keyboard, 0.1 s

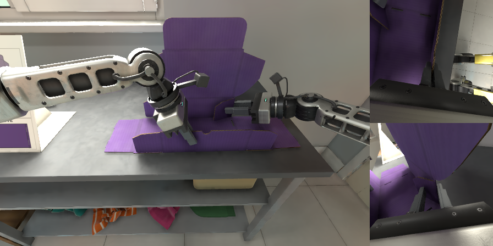R 153 306 447, -86 30 42, 44 0 90, 28. L 18 298 294, 43 90 0, -2 1 -100, 4. Base. Head -9 40. Camera 353, 0 64 77, 100 0 0

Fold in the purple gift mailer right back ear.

R> d8 r1 s6 q2 z15 L> x4
